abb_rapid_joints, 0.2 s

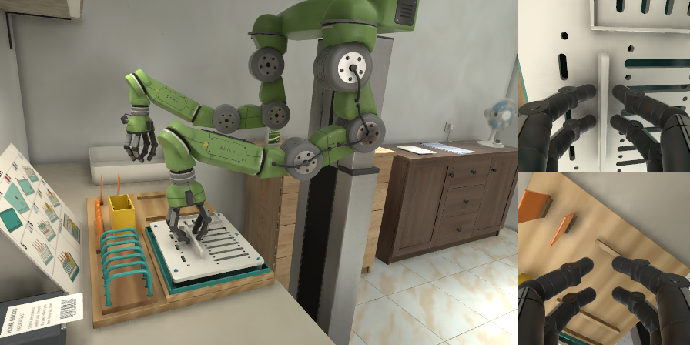R joints 19 -14 84 47 113 156 -122, 477 -338 955, 0 -1 -100, -81 -58 0, 18, tips 18 -17 146, 18 16 146, -18 16 146, -18 -17 146. L joints -15 -25 77 52 59 -145 73, 423 95 856, -13 1 -99, -99 1 13, 15, tips 18 16 146, 18 -16 146, -18 -15 146, -18 15 146. Torso joints 710. Base. Camera 653 882 1274, -45 -85 -28, -89 45 7
T_ROB_R: MoveAbsJ [19.3,-14.5,83.6,46.8,113.0,155.6,-121.7], vmax, fine, tool0;
T_ROB_R: g_MoveTo 17.8;
T_ROB_R: Set_thumb [18.2,-17.4,145.9];
T_ROB_R: Set_index [18.4,16.4,145.8];
T_ROB_R: Set_middle [-18.4,16.4,145.9];
T_ROB_R: Set_ring [-18.4,-16.7,145.6];
T_ROB_L: MoveAbsJ [-15.4,-24.8,76.6,52.1,59.3,-144.6,72.9], vmax, fine, tool0;
T_ROB_L: g_MoveTo 15.4;
T_ROB_L: Set_thumb [18.5,15.7,146.4];
T_ROB_L: Set_index [18.4,-15.7,145.8];
T_ROB_L: Set_middle [-18.4,-15.4,145.9];
T_ROB_L: Set_ring [-18.4,15.3,146.5];
Set_torso [710.0];
Set_base [0.0,0.0,0.0];

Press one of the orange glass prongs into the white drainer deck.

T_ROB_R: MoveAbsJ [11.6,-11.9,81.5,46.3,113.8,155.2,-110.4], vmax, fine, tool0;
T_ROB_R: g_MoveTo 20.5;
T_ROB_R: Set_thumb [18.3,-18.4,146.4];
T_ROB_R: Set_index [18.4,18.7,146.3];
T_ROB_R: Set_middle [-18.4,18.9,146.2];
T_ROB_R: Set_ring [-18.4,-18.4,146.3];
T_ROB_L: MoveAbsJ [-13.5,-26.8,81.8,52.4,65.4,-152.1,77.2], vmax, fine, tool0;
T_ROB_L: g_MoveTo 17.4;
T_ROB_L: Set_thumb [18.5,16.3,146.3];
T_ROB_L: Set_index [18.4,-17.0,146.8];
T_ROB_L: Set_middle [-18.4,-16.7,146.9];
T_ROB_L: Set_ring [-18.4,16.4,146.5];
